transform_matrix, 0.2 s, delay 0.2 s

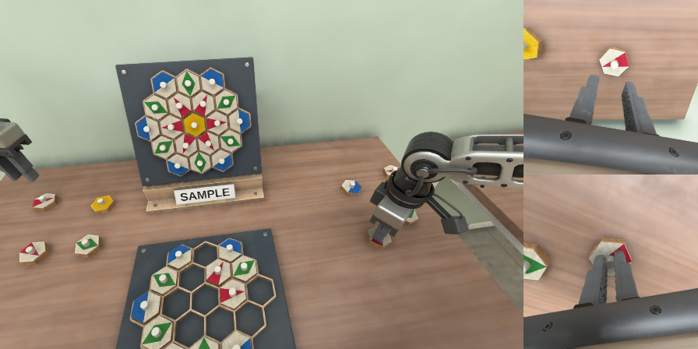R 383 -285 26, 0 0 -100, -64 76 0, 11. L 554 473 101, 0 0 -100, 17 98 0, 29. Base. Camera 121 -8 483, 71 -7 -70, -9 -100 0
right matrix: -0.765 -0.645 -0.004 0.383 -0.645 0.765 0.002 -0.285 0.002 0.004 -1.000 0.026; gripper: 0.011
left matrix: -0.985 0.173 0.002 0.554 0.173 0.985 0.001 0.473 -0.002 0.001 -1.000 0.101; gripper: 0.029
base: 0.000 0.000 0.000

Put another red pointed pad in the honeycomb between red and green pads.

right matrix: -0.759 -0.651 -0.005 0.383 -0.651 0.759 0.002 -0.283 0.003 0.004 -1.000 0.053; gripper: 0.000
